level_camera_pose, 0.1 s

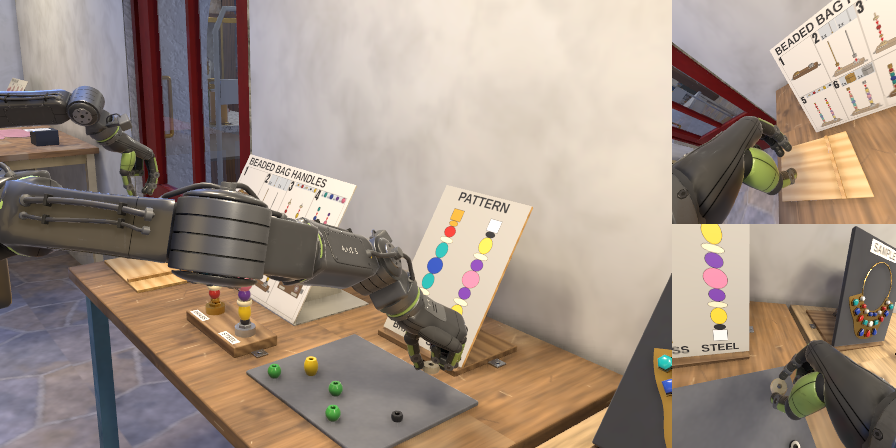R 156 476 903, -1 95 31, 100 0 1, 12, tips 15 26 124, 15 62 126, 6 43 70, -10 41 62, -21 40 56. L -438 339 1439, 1 100 1, -60 1 -80, 25, tips 15 -27 125, 23 -67 125, 6 -66 126, -10 -40 66, -21 -39 60. Base. Camera 547, 0 27 96, 100 -2 0
R539619476499595531600500501012t500500500i500500500m500500500r500500500l500500500 L391585610501600501440501420025t500500500i500500500m500500500r500500500l500500500 B500500500

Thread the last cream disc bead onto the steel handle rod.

R529613481499595531600501501000t500505499i500496499m500501500l501499500 L391585610501600500440501420025m500499499l501500499
